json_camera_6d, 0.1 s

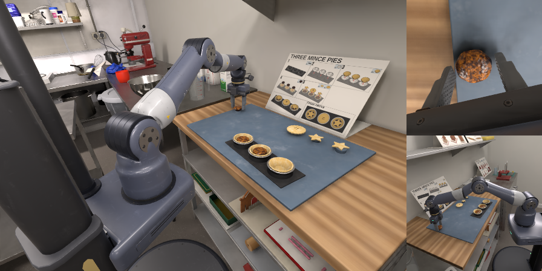R 190 -159 1060, 9 87 49, 73 28 -63, 57. Base. Camera 437, -9 -86 -49
{"arm": {"position": [0.190, -0.159, 1.060], "rotation": [0.678, -0.414, 0.608, 0.730, 0.276, -0.625], "gripper": 0.057}, "base": [0.000, 0.000, 0.000]}

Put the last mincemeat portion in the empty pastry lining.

{"arm": {"position": [0.190, -0.159, 1.060], "rotation": [0.678, -0.414, 0.608, 0.730, 0.277, -0.625], "gripper": 0.054}, "base": [0.000, 0.000, 0.000]}
